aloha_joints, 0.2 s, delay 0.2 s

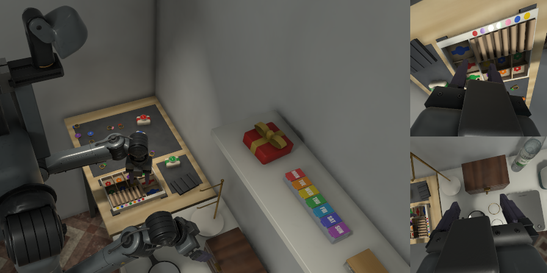R joints -7 -5 6 139 2 -95 -10, 441 -270 283, 59 0 -81, 0 -100 0, 94. L joints 0 -3 -6 100 -18 -100 -94, 425 165 62, 0 0 -100, -89 46 0, 47. Torso joints 538. Base. Camera 86 -762 1382, 38 57 -73, 88 -46 10
[-0.002, -0.054, -0.104, 1.737, -0.313, -1.746, -1.641, 0.51, -0.121, -0.091, 0.100, 2.418, 0.036, -1.667, -0.172, 1.00, 0.538, 0.000, 0.000, 0.000]

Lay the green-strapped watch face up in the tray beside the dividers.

[0.112, -0.027, -0.127, 1.621, -0.073, -1.735, -1.244, 0.50, -0.121, -0.091, 0.101, 2.418, 0.036, -1.667, -0.173, 1.00, 0.538, 0.000, 0.000, 0.000]
